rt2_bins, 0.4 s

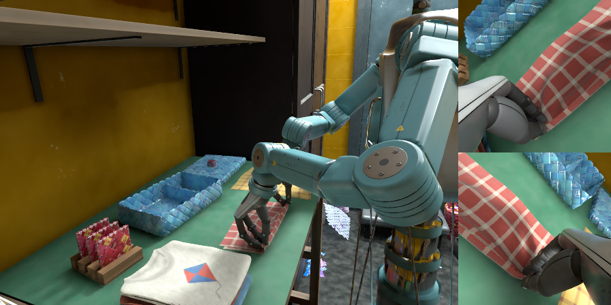R 368 79 825, -34 1 -94, 94 -3 -34, 0, tips 15 37 125, 21 51 126, 4 51 125. L 373 304 824, -34 1 -94, -94 2 34, 0, tips 14 -39 124, 21 -51 126, 4 -53 125. Base. Camera 173 942 1258, 38 -88 -30, -92 -38 -5

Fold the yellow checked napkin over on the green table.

0 129 104 157 127 108 129 133 128 114 129 128 144 128 128 142 127 130 104 156 127 107 128 137 128 142 129 127 113 127 128 115 128 128 128 128
